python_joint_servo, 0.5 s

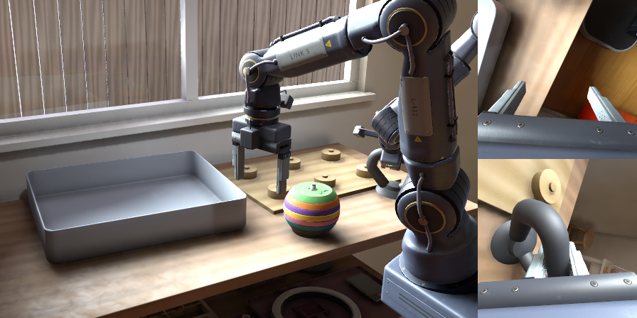R joints -23 48 11 107 -84 76 51, 492 -136 93, 46 -62 -64, 38 -51 77, 29. L joints 31 -3 5 108 -19 67 -89, 317 404 196, 0 0 -100, -94 -35 0, 96. Torso joints 468. Base. Camera -602 972 629, 82 -46 -34, -49 -87 2
right.servo_j([-0.393, 0.836, 0.186, 1.875, -1.461, 1.331, 0.895])
right.gripper.move(0.029)
left.servo_j([0.534, -0.058, 0.084, 1.886, -0.332, 1.175, -1.561])
left.gripper.move(0.096)
torso.move(0.468)
base.move(0.000, 0.000, 0.000)

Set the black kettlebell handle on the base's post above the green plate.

right.servo_j([-0.422, 0.740, 0.259, 1.854, -1.393, 1.406, 0.772])
right.gripper.move(0.000)
left.servo_j([0.536, -0.060, 0.082, 1.891, -0.331, 1.169, -1.564])
torso.move(0.469)
